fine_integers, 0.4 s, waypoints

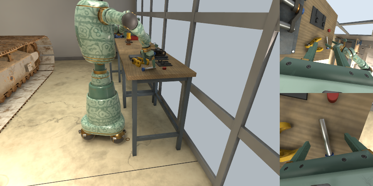R 349 -353 899, 26 5 -97, 22 -98 1, 104. L 380 -28 1122, 30 -71 -64, -14 -69 71, 51. Base. Camera -217 -1544 1281, 34 83 -44, 93 -37 2
34921,-35258,89886,-30716,-3417,-4099,10390,37952,-2787,112236,22969,-105,4276,5142,0,0,0

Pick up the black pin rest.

46678,-27798,92945,-31204,339,-4930,10390,38044,-2753,112203,22970,-98,4265,5142,4,10,3
